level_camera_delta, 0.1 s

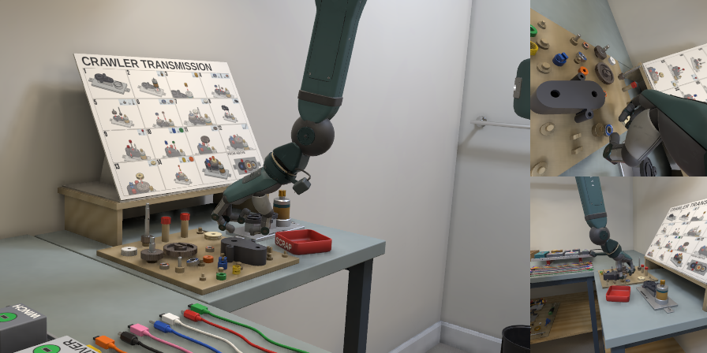R -29 306 1135, -1 97 25, -99 -4 10, 14, tips 17 26 106, 17 68 108, 6 44 74. Base. Camera 336, 1 17 99, 100 -5 0

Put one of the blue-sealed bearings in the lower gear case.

R501514499500500500500t500499500i500500500m500500499 B500500500
